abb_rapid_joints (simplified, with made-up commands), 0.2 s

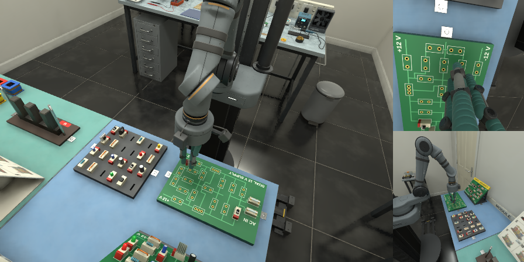R joints -17 13 13 134 -11 38 35, 463 63 886, 0 -1 -100, -64 -77 1, 19. Torso joints 709. Base. Camera 843 193 1466, -65 -20 -73, -39 92 9
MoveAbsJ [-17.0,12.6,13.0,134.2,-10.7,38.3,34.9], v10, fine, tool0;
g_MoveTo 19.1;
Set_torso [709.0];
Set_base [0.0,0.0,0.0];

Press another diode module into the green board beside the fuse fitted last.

MoveAbsJ [-17.7,5.4,13.8,132.8,-10.1,38.9,18.5], v200, fine, tool0;
g_MoveTo 0.0;
Set_base [0.0,-0.1,0.0];
